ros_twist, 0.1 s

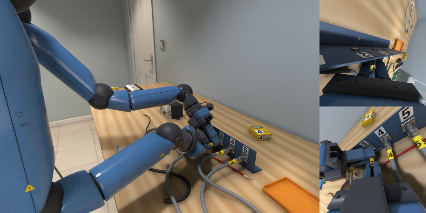R 544 -147 891, 83 17 -54, -16 -84 -52, 11. L 587 -150 891, 3 -72 -70, -13 -69 71, 19. Base. Camera 92 -556 1262, 51 79 -34, 82 -56 -5

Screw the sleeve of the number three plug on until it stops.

right_twist: {linear: {x: 0.000, y: 0.000, z: 0.000}, angular: {x: 0.00, y: 0.00, z: 0.00}}
right_gripper: {position: 0.009}
left_twist: {linear: {x: 0.000, y: 0.000, z: 0.000}, angular: {x: 0.00, y: 0.00, z: 0.00}}
left_gripper: {position: 0.013}
cmd_vel: {linear: {x: 0.000, y: 0.000}, angular: {z: 0.00}}
